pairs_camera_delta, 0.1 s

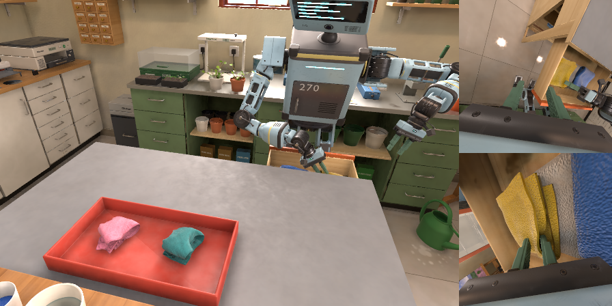R 456 98 1367, 60 77 21, -74 43 52, 21. L 725 -14 1233, -39 82 42, -92 -36 -15, 46. Base. Camera 1476, 2 -86 -50

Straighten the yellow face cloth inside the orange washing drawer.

R: position x=-2 y=+3 z=+2 grip=-8 | L: position x=+0 y=+0 z=+0 | base forward=+0 left=+0 turn_left=+0.0
